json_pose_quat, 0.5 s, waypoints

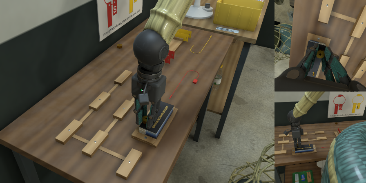R 555 243 59, 0 0 -100, 100 -3 0, 21. Camera 340 752 580, 35 -71 -61, -89 -46 3
{"arm": {"position": [0.555, 0.243, 0.059], "rotation": [0.001, -0.716, -0.698, 0.002], "gripper": 0.021}}

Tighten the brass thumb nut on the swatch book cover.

{"arm": {"position": [0.554, 0.243, 0.058], "rotation": [0.000, -0.716, -0.698, 0.002], "gripper": 0.033}}
